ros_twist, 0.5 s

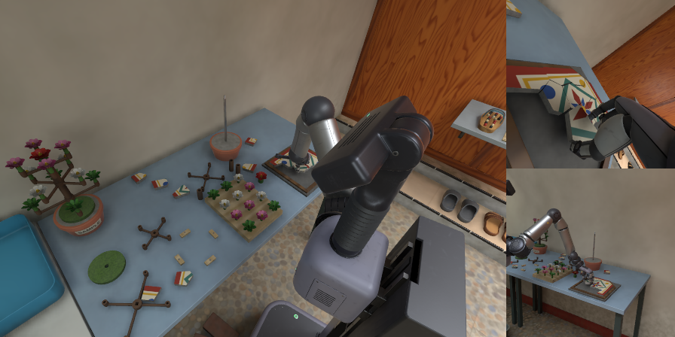R 310 -520 49, -4 -12 -99, 0 -99 12, 26, tips 13 11 104, 13 63 105, 6 38 53, -8 36 47. Base. Camera 96 365 867, 33 -64 -69, -86 -50 5

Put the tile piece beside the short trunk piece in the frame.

twist: {linear: {x: 0.002, y: 0.000, z: -0.020}, angular: {x: -0.03, y: 0.03, z: -0.01}}
gripper: {position: 0.011}
thumb: {thumb_x: 0.000, thumb_y: 0.000, thumb_z: 0.000}
index: {index_x: 0.000, index_y: 0.000, index_z: 0.000}
middle: {middle_x: 0.000, middle_y: 0.000, middle_z: 0.000}
ring: {ring_x: 0.000, ring_y: 0.000, ring_z: 0.000}
cmd_vel: {linear: {x: 0.000, y: 0.000}, angular: {z: 0.000}}
